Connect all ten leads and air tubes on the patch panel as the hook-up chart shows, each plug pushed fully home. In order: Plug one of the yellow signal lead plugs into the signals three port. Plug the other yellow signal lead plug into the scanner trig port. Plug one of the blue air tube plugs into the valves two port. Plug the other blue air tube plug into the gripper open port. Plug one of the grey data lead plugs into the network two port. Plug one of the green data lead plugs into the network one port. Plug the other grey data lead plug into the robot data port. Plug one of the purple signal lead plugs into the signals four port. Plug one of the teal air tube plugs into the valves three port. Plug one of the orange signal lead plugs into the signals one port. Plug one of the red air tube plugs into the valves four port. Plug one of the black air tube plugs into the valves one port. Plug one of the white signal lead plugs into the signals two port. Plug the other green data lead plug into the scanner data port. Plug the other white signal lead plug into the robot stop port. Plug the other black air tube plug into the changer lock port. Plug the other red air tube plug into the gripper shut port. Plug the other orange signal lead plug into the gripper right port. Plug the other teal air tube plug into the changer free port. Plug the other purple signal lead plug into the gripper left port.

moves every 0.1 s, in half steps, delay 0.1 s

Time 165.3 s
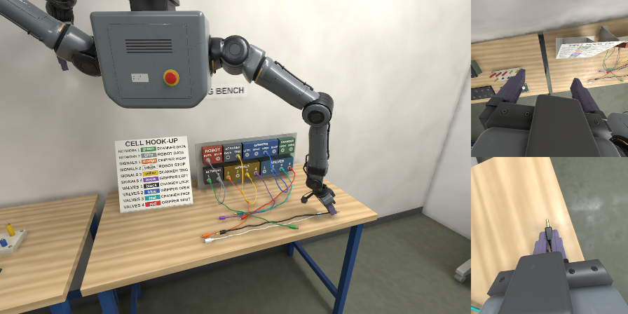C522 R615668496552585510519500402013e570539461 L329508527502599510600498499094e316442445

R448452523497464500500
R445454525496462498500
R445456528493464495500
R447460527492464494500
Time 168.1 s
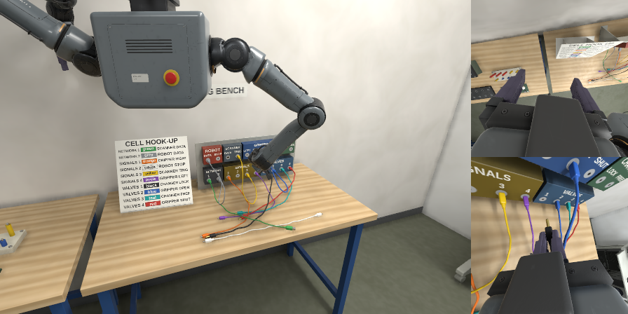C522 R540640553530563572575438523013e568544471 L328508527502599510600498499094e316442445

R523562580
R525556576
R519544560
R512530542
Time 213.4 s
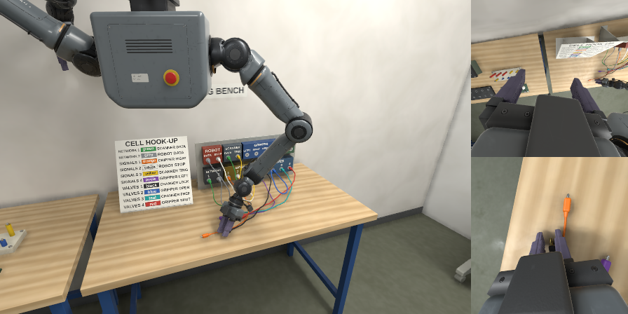C522 R484673461460585465435500576024e557556469 L328508527502599510600498499094e316442445

R521502519
R521500519
R522500520
R521500516
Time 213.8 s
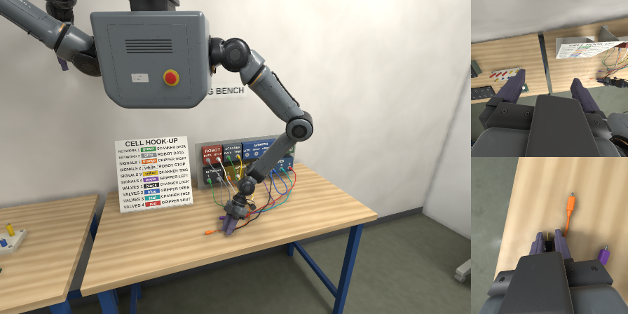C522 R488674465459585466435500576024e558556470 L328508527502599510600498499094e316442445

R513500510
hold
hold
hold
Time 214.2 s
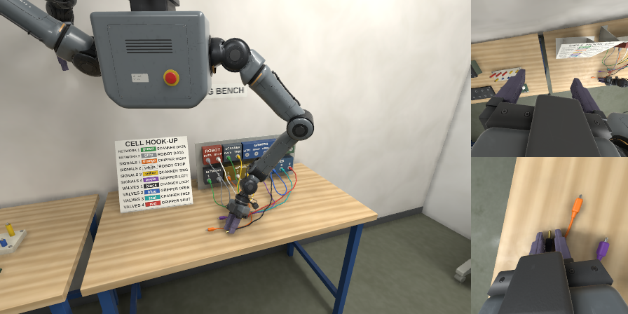C522 R490674467460585465435500576024e559555471 L328508527502599510600498499094e316442445

hold
hold
R513500512
R525502523
R521502519
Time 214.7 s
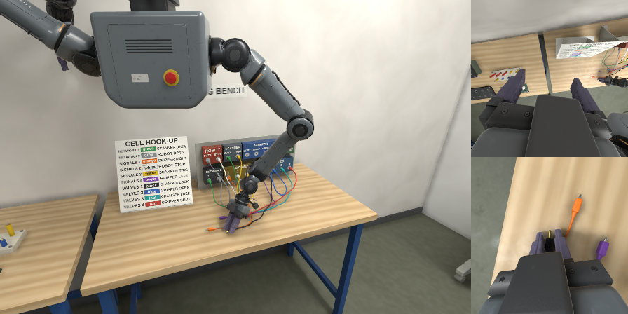C522 R491674468459585465435500576024e559554472 L328508527502599510600498499094e316442445

R507504505
R502504499
hold
hold
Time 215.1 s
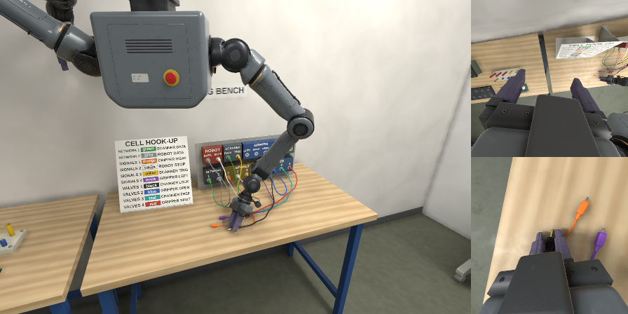C522 R494674470459585466435500576024e560554473 L328508527502599510600498499094e316442445

R502504499500500497476
hold
R502502499500500500500
hold
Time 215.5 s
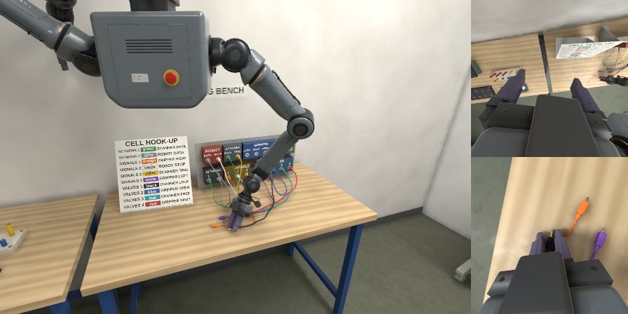C522 R494674470460585466435500576024e560554473 L328508527502599510600498499094e316442445

hold
hold
hold
hold
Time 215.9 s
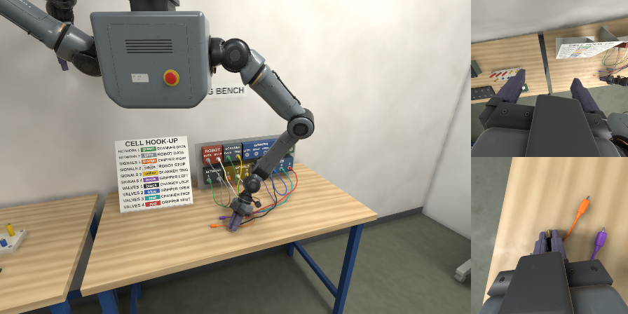C522 R494674470459585466435499576013e560554473 L328508527502599510600498499094e316442445

hold
hold
R507482505500506500500
R513460512500514500500
R533448530500524500500
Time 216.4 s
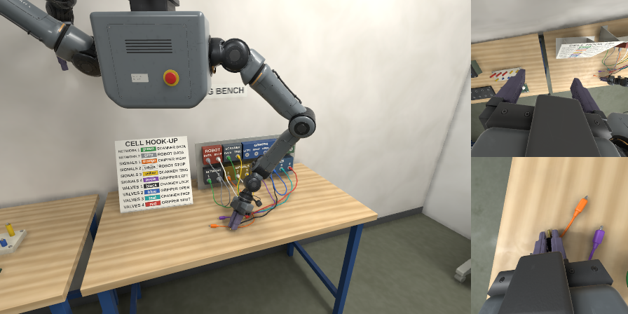C522 R494673471459585467436500577013e561553472 L328508527502599510600498499094e316442445

R549444548500532500500
R560446559500536500500
R566450565500536500500
R567454566500536500500
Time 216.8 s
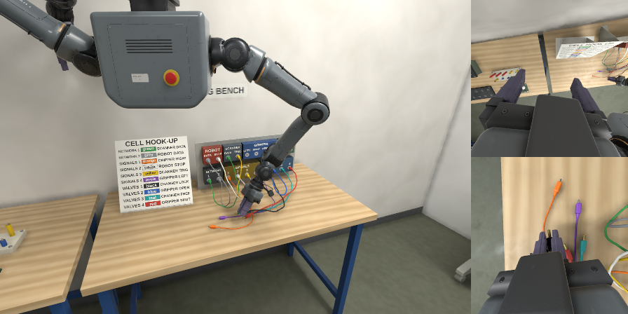C522 R506659482452585478458500591013e571540471 L329508527502599510600498499094e316442445

R568454568501536502500
R568456568501538502500
R570456567500538500500
R568456568500536500500
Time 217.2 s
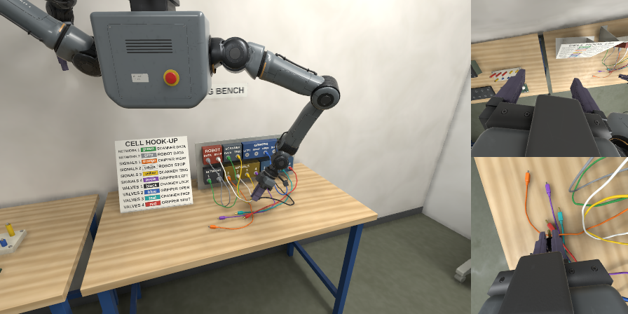C522 R521649497448585493486500599013e578526471 L328508527502599510600498499094e316442445

R570456570500536500500
R568458568500536500500
R568458568500536500500
R570458570501536502500
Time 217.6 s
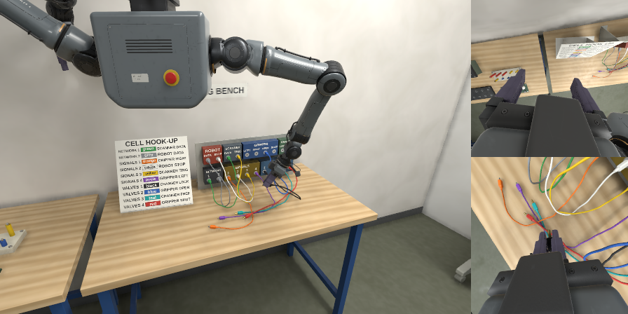C522 R536639513448585507514500599013e581514473 L328508527502599510600498499094e316442445

R570460570501536502500
R568460568500536500500
R570458570500536500500
R571458571502536499500
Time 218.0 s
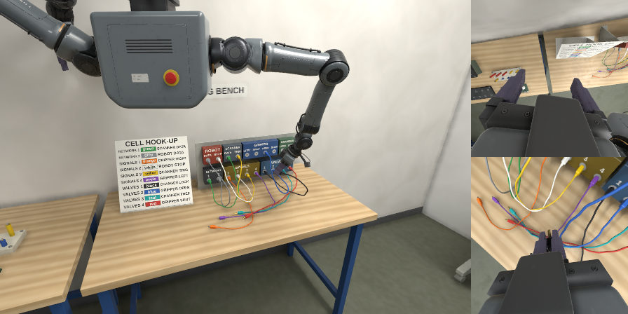C522 R552630528452585522541500591013e583505474 L328508527502599510600498499094e316442445

R570458570502538499500
R568460571500538500500
R564464572500536500500
R557474573500536500500
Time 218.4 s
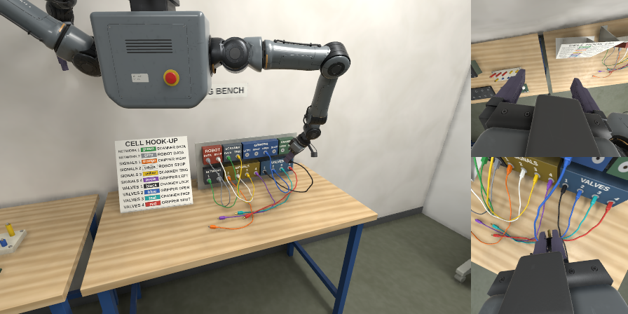C522 R567620544460585535565500576013e583499476 L329508527502599510600498499094e316442445

R548486572500536500500
R535502575499536498500
R524514577500536497500
R509526579502536499500
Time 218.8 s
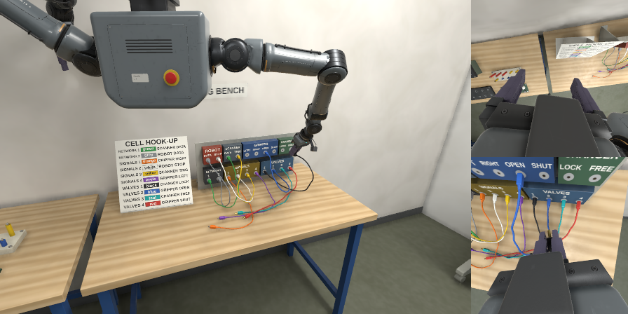C522 R576619561471585544584500555013e583505476 L329508527502599510600498499094e316442445

R501532578500534500500
R492528565499526498500e482562528
R490518547500516497500
R496510527502510499500
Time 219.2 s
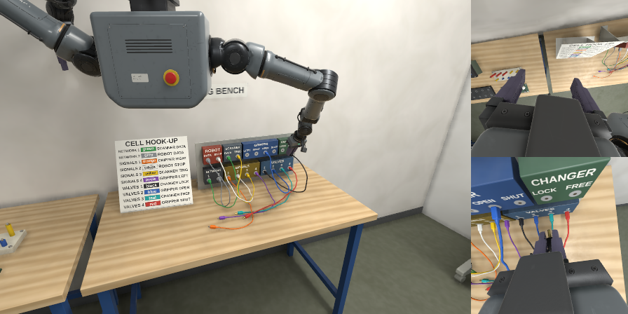C522 R576624576482585549594500535013e579520481 L328508527502599510600498500094e316442445

R498506510500504500500
R500500503
hold
hold
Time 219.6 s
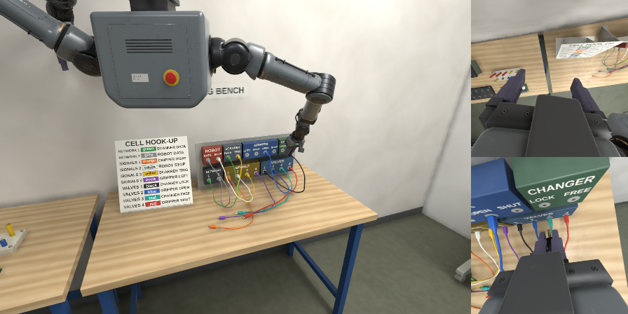C522 R575625579483585550595500532013e578524482 L328508527502599510600498499094e316442445

hold
hold
R498496510
R494490521498500501500
R494492521
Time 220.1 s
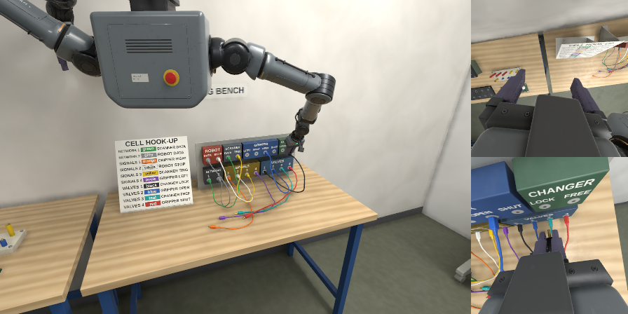C522 R575625580483585550595500532013e578524483 L328508527502599510600498499094e316442445

R495498515
R495502512
R496500511
hold
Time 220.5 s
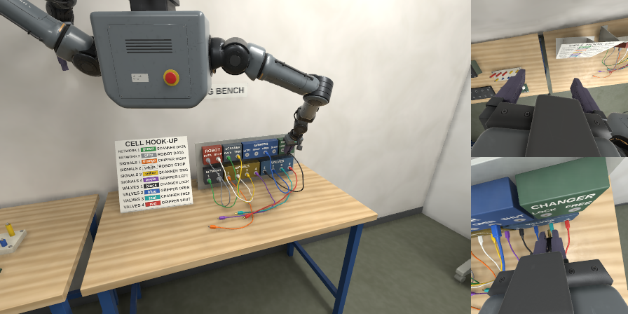C522 R574624584483585550595500532013e577526485 L328508527502599510600498499094e316442445

R498500501
hold
hold
R498500510
R494500518
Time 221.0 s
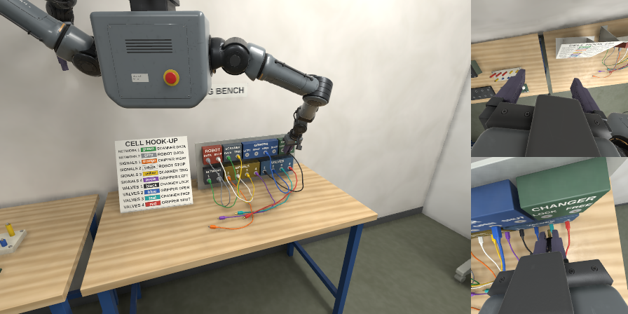C522 R574624584483585550595500532013e576526486 L328508527502599510600498499094e316442445

R493498522
R494500518499500498500
R496498511496500498500
R500498503493500498500
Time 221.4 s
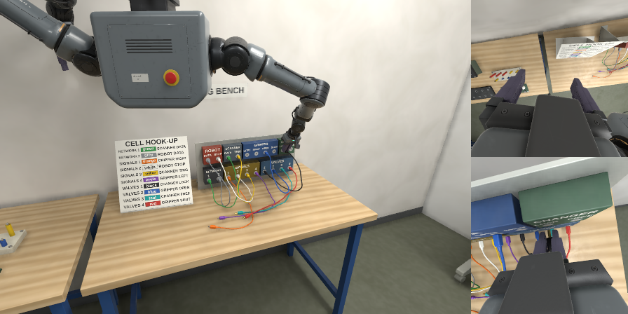C522 R572624589483586549595500532013e575529489 L328508527502599510600498499094e316442445

R501498502
R500500497
R504502486503500500500
R509502477507500502500
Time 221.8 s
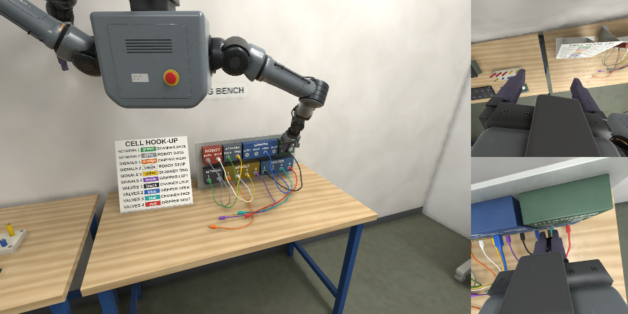C522 R572624588484587547595500532013e574529490 L328508527502599510600498499094e316442445

R506502482
R500500494
hold
hold
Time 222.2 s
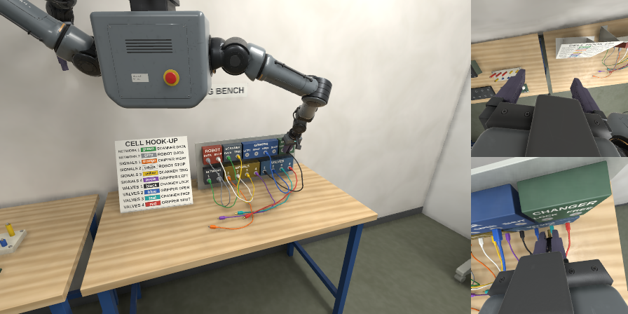C522 R573624585483585549595500532013e576527487 L328508527502599510600498499094e316442445

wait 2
R502500499
hold
R503500500
hold
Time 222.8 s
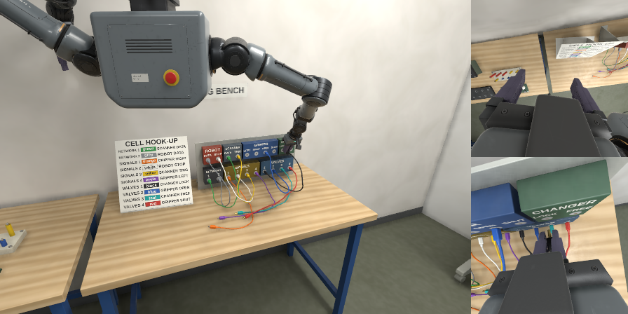C522 R573624585483585549595500532013e576527486 L328508527502599510600498499094e316442445

R500500500
hold
R502500499
R505500496
R503500495
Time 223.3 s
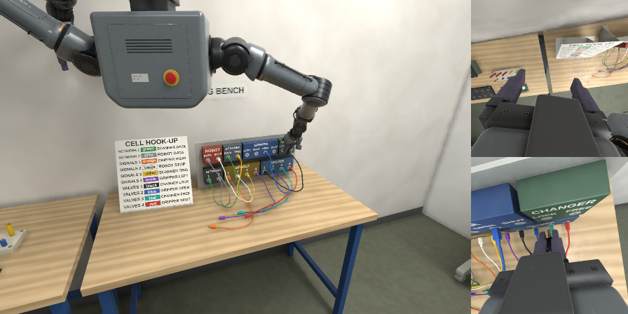C522 R574624585483585549595500532013e576527486 L328508527502599510600498499094e316442445

hold
hold
hold
R500506500
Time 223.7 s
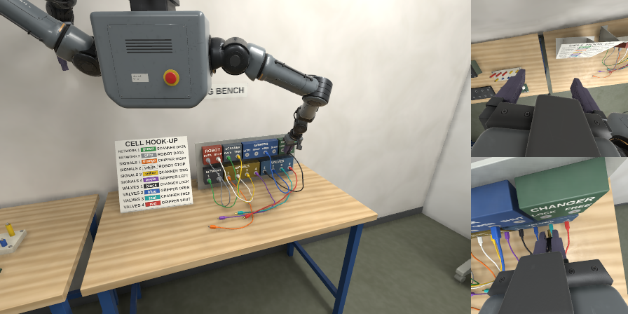C522 R574624584483585549595500532013e576527486 L328508527502599510600498499094e316442445

R498510501
R495508507
R496502511
R498500513
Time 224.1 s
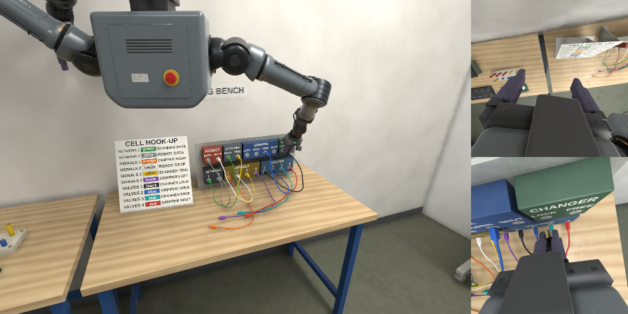C522 R573626585483585549595500532013e575528487 L328508527502599510600498499094e316442445

R496500511
hold
hold
hold
